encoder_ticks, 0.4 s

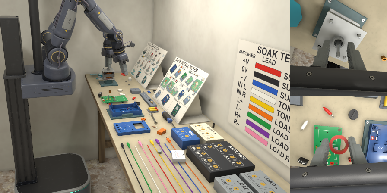R joints -3 18 -4 120 -34 29 19, 439 -230 193, 27 3 -96, 10 -100 0, 35. L joints -14 37 -12 108 -21 40 39, 444 175 134, 0 0 -100, 31 -95 0, 31. Torso joints 575. Base. Camera -75 -1843 646, 35 87 -34, 93 -36 3
2016,2257,1999,3409,1660,2383,2259,35,1886,2465,1917,3272,1815,2502,2496,31,575,0,0,2048

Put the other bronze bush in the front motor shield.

2016,2257,1999,3409,1661,2383,2258,1,1831,2384,1945,3250,1824,2625,2482,27,575,0,0,2048
